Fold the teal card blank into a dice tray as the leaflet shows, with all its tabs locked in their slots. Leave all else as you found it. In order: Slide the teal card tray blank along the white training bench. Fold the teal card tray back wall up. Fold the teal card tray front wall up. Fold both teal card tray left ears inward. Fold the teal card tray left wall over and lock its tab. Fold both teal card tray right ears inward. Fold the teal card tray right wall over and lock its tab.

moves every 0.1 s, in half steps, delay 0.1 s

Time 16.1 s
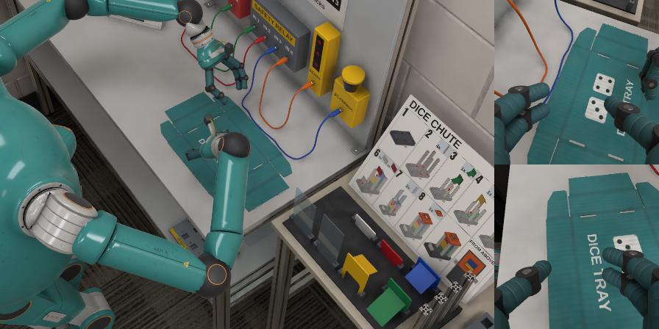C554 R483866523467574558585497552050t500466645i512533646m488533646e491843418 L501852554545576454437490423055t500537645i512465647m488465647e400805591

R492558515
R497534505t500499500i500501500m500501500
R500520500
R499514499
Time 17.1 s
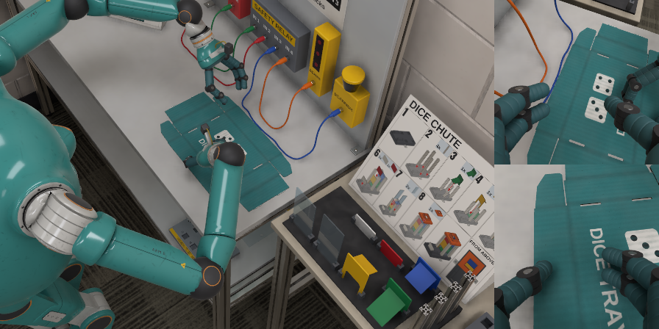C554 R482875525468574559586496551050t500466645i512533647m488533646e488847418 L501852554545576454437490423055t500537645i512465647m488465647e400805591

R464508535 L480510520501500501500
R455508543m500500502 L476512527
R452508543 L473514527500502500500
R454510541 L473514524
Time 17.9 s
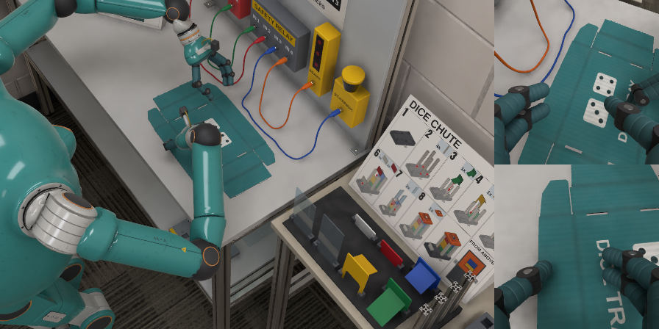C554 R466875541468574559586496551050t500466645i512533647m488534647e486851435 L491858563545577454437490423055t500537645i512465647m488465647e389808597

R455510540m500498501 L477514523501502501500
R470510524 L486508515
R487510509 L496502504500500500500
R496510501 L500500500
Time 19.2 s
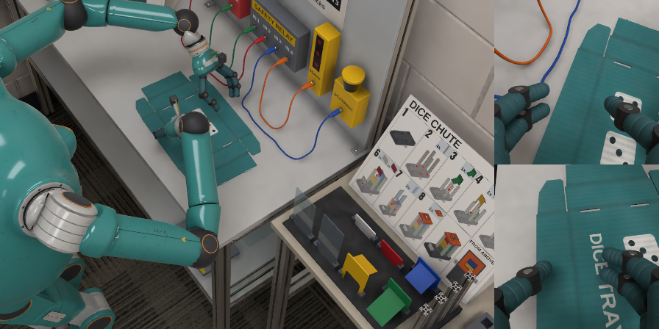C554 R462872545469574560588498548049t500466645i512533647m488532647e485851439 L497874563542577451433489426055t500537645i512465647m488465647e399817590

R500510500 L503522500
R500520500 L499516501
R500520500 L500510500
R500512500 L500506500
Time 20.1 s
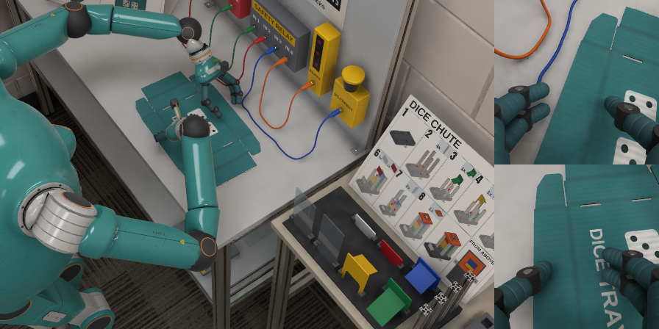C554 R462875545469574560588497548050t500466645i512533647m488533646e484852438 L498878563542577451433490426055t500537645i512465647m488465647e399819589

L501506499
hold
Rm500501501
L500500503
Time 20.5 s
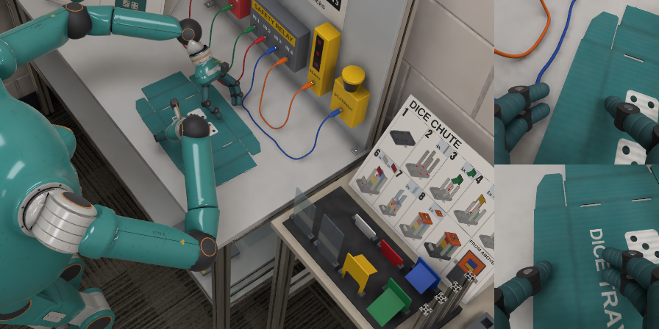C554 R462875545470574560587497548050t500466645i512533647m488533646e484852438 L498879562542577451433490426055t500537645i512465647m488465647e399820589

hold
L501504501
L500508500
Rm500500501
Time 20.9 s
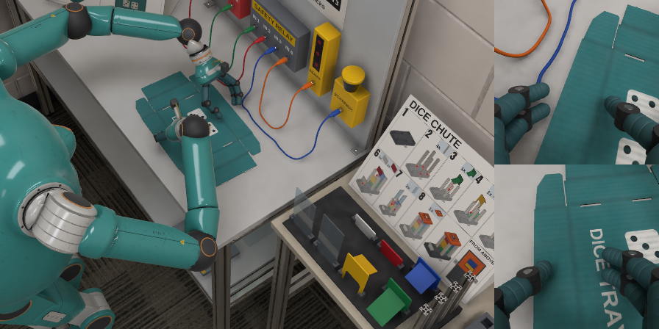C554 R462875545470574560588497548050t500466645i512533647m488533646e484852438 L498879563542577452433490426055t500537645i512465647m488465646e399820589

Lm500499500
hold
Rm500500501
R500510500 L499506499
R501524499 L493502493m500499501
R500538500 L488500484500500500500m500499501
R497538497m500502502 L480500480
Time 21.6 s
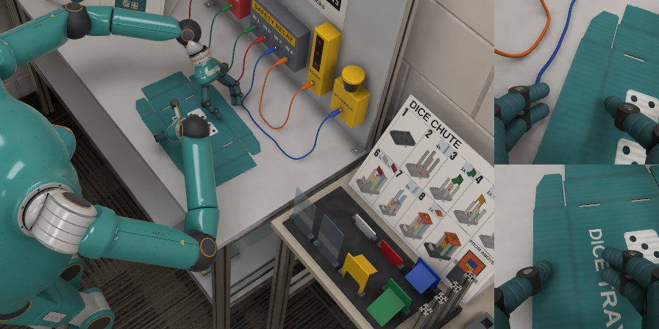C554 R463875546470573561588495548049t500466645i512533647m488531645e484853437 L497879561542577452433490426056t500537645i512465647m488464647e398820590

Rm500504503 L477500483
R499536496 L485500492m500504499
Rm500504504 L493502498m500510499
Lm500514498
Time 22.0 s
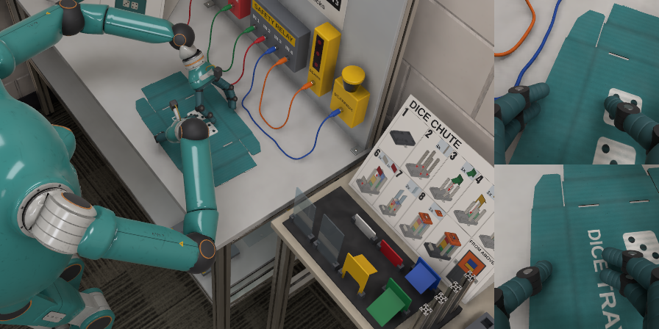C554 R463876546471573562587494548049t500466645i512533647m488531645e484853437 L493879558543576452433491426061t500537645i512465647m488454648e395820592

Rm500505505 Lm500516498
Rm500506505 L496502501m500518498
L490500498m500520497
Rm500507504 L486498494m500522497
Rm500508504 L486492494m500524496
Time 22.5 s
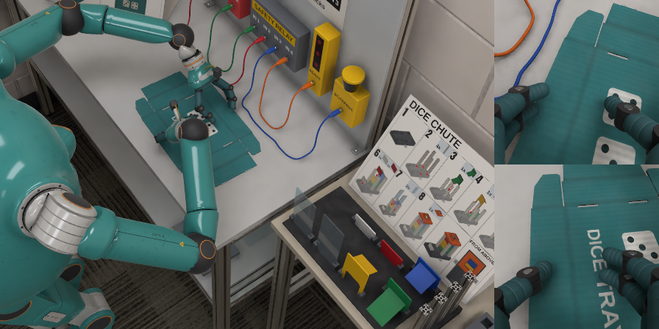C554 R463875546471573563587493548048t500466645i512533647m488529646e484853437 L493878558543576452433492426061t500537645i512465647m488453647e394820593

Rm500510504 L489484494m500528496
Rm500511504 L492478494m500531495
Rm500512505 L492478494m500533494e497478508
Rm500513505 L492478494m500535493
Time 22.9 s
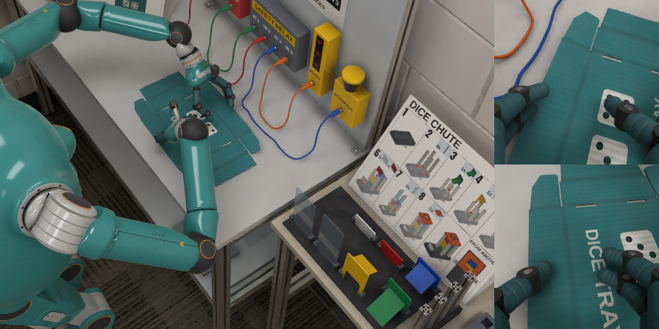C554 R462875546471573562587493548048t500466645i512533647m488529646e484853437 L492875558544576453433492426061t500537645i512465647m488453647e393817594

Rm500514504 L493484493m500535493
Rm500514504 L493494493m500534492
Rm500515504 Lm500531492
Rm500515504 Lm500528493
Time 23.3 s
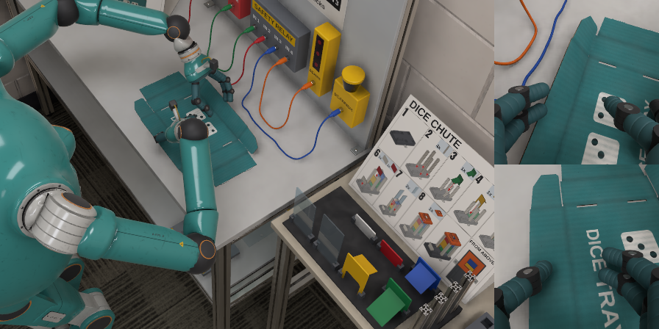C554 R462875545471573562587493548049t500466645i512533647m488530646e484853437 L491870558545576453434493426055t500537645i512465647m488465645e392814595

Rm500516504
L499518493m500522496
Rm500517504 L517524504m500519497
L533532516m500506501
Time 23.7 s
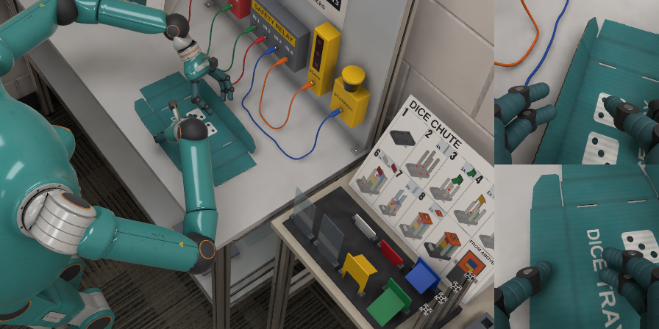C554 R462875545471573562587493548049t500466645i512533647m488531646e484853437 L492869559545577454434494425050t500537645i512465647m488475643e393815594

Rm500517503 L534532520495500507500t500498500i500502500m500501502
Rm500518503 L527526519496496504500t500496500i500504500m500500502
L516524515t500497500i500502500m500499502
Rm500518503 L504528507t500491499i500507499m500502500
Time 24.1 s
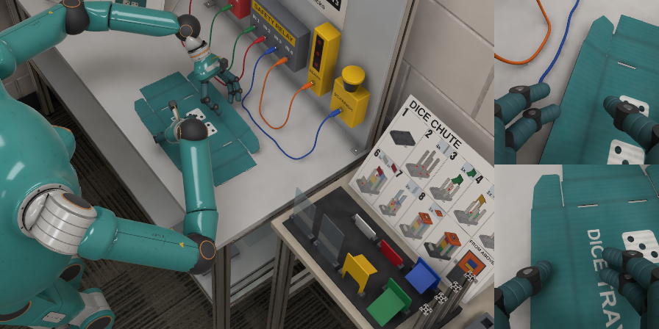C554 R462875545471573562587493548049t500466645i512533647m488532646e484853437 L498875563543577453435490425046t500535645i512467647m488476645e399819590

Rm500518503 L490520498500500500500t500497500i500503500m500496501
L478508490t500496500i500504500m500502500
Rm500519503 L478494493t500489497i500509498m500507498
L483484496499502499500t500485496i500512497m500515496
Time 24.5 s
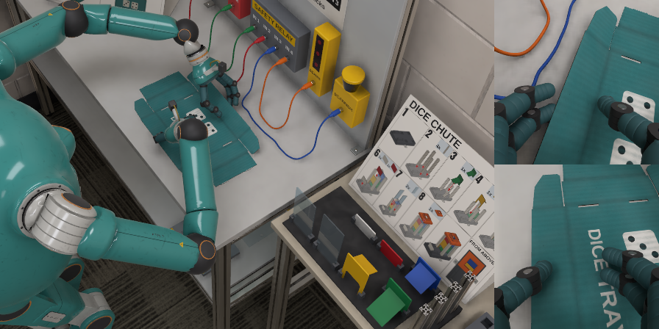C554 R462875545471573562587493548049t500466645i512533647m488532646e484853437 L495878561544577453435491425040t500529645i512471646m488474646e395819592

L483476502499504496500t500480493i500516495m500519494
Rm500520503 L476476503499504496500t500488496i500511497e468482521
L469482504499506493500t500490497i500511498m500516496
L462490502499506493500t500497501i500505501m500512498
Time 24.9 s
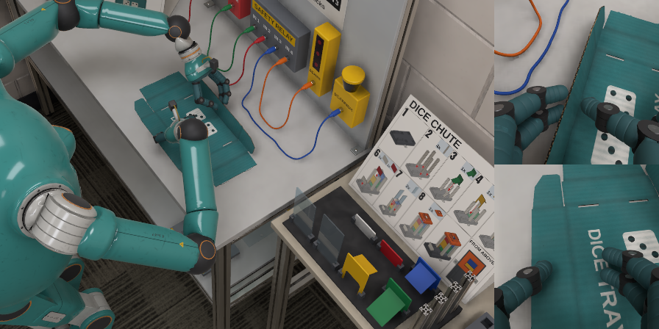C554 R462875545471573562587494548049t500466645i512533647m488532646e484853437 L490872561545575452433493426007t500510639i512486642m488486644e389816596

L455502500499506493500t500512506i500493504m500492503
Rm500521503 L453508496499506493500m500487503
L456520493499506496500t500511505m500486503
L464530492499506496500m500493501
